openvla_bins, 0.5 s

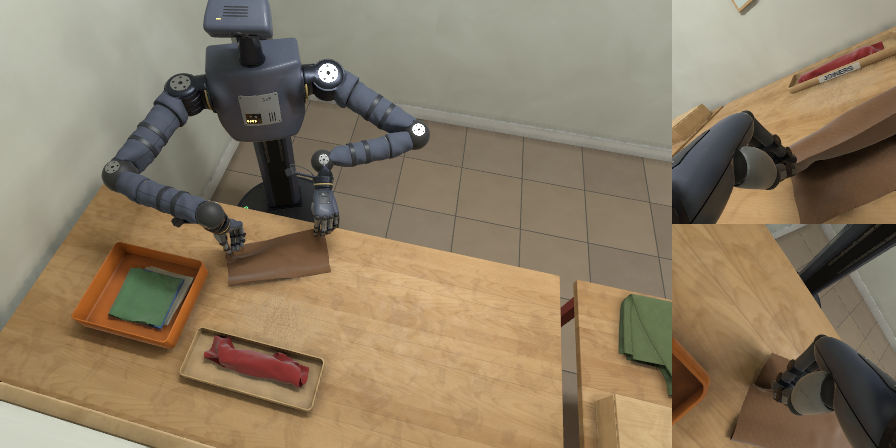R -333 78 1312, 7 82 57, 1 -57 82, 0, tips 13 40 125, 21 48 125, 3 49 126, -13 47 121, -28 49 109. L -57 25 1339, -10 81 59, -17 -59 79, 0, tips 14 -40 125, 22 -50 126, 4 -48 126, -13 -47 122, -27 -49 109. Base. Camera 1219, -1 -53 -85

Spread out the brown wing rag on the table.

127 127 135 129 124 125 1 128 128 128 128 128 128 128 128 128 128 128 128 128 128 128 128 127 134 125 129 127 1 128 128 128 128 128 128 128 128 128 128 128 128 128 128 128 128 128 128
